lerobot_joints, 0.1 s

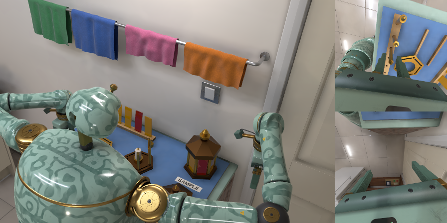R joints 129 76 -99 104 -132 140 -127, 410 -434 274, 0 -1 -100, 98 20 0, 110. L joints 103 90 -98 136 121 -106 -10, 319 365 112, 0 0 -100, 100 0 0, 28. Torso joints 316. Base. Camera -446 -561 1119, 70 39 -60, 52 -86 4
{"right_j1.pos": 128.8, "right_j2.pos": 76.4, "right_j3.pos": -98.8, "right_j4.pos": 103.8, "right_j5.pos": -132.1, "right_j6.pos": 140.1, "right_j7.pos": -126.8, "right_grip.pos": 100, "left_j1.pos": 102.5, "left_j2.pos": 89.8, "left_j3.pos": -98.0, "left_j4.pos": 136.2, "left_j5.pos": 121.3, "left_j6.pos": -106.3, "left_j7.pos": -10.0, "left_grip.pos": 25, "t1.pos": 315.9, "forward.pos": 0.0, "left.pos": 0.0, "turn_left.pos": 0.0}

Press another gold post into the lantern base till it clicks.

{"right_j1.pos": 128.8, "right_j2.pos": 76.4, "right_j3.pos": -98.8, "right_j4.pos": 103.8, "right_j5.pos": -132.1, "right_j6.pos": 140.1, "right_j7.pos": -126.8, "right_grip.pos": 100, "left_j1.pos": 98.7, "left_j2.pos": 89.6, "left_j3.pos": -100.4, "left_j4.pos": 135.8, "left_j5.pos": 113.9, "left_j6.pos": -100.1, "left_j7.pos": -12.7, "left_grip.pos": 25, "t1.pos": 315.9, "forward.pos": 0.1, "left.pos": 0.0, "turn_left.pos": 0.0}
